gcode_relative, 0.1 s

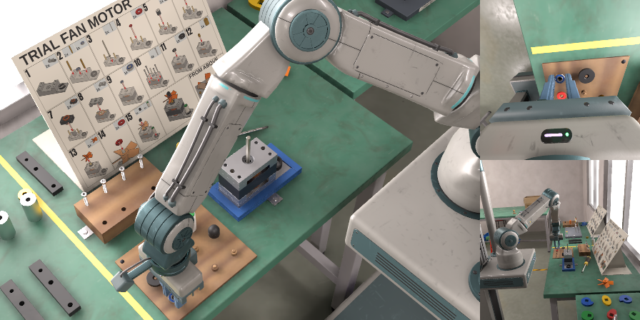R 313 493 27, 0 0 -100, 100 -1 0, 21. Base. Camera -168 802 1117, 45 -43 -78, -69 -72 0

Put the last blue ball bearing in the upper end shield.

G91 G1 X1.5 Y-2.8 Z9.0 A0.0 B0.0 C0.0 S0.0
